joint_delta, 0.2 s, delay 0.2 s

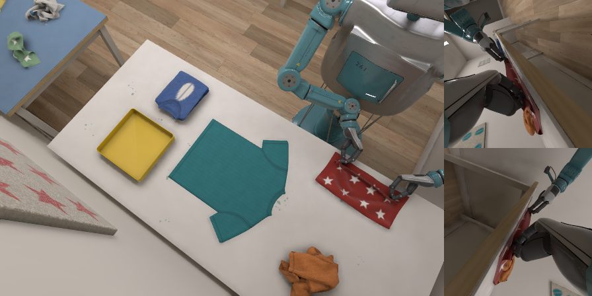R joints 53 7 -112 102 -35 -68 21, 375 113 23, 92 0 -40, 1 100 3, 0, tips 18 52 120, 21 59 127, 4 46 122. L joints -24 24 25 106 105 -54 -157, 385 356 23, 91 0 -40, -2 100 -4, 0, tips 17 -47 121, 24 -57 126, 5 -53 123. Torso joints 307. Base. Camera 941 -15 1196, -25 -25 -94, -62 79 -5

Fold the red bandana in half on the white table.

R494503497508493492497506t497484504i501499499m500512504 L493498507501506495495508t498511503i498498500m500496502
